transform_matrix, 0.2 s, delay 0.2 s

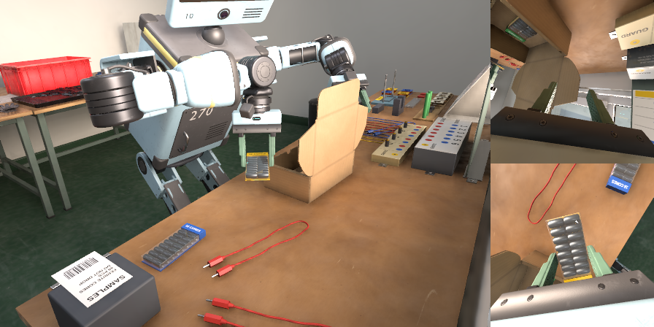R 469 -170 125, 7 -11 -99, -74 -67 2, 56. L 523 212 178, 64 -52 -57, 64 77 1, 58. Base. Camera 978 -711 445, -65 64 -40, 71 70 -5
right matrix: 0.670 -0.739 0.073 0.469 -0.732 -0.673 -0.105 -0.170 0.127 0.017 -0.992 0.125; gripper: 0.056
left matrix: -0.434 0.635 0.639 0.523 0.365 0.772 -0.520 0.212 -0.824 0.007 -0.567 0.178; gripper: 0.058
base: 0.000 0.000 0.000

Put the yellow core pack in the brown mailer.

right matrix: 0.423 -0.905 0.048 0.463 -0.897 -0.425 -0.120 -0.090 0.129 0.008 -0.992 0.126; gripper: 0.052
left matrix: -0.434 0.635 0.639 0.524 0.364 0.772 -0.520 0.212 -0.824 0.007 -0.567 0.179
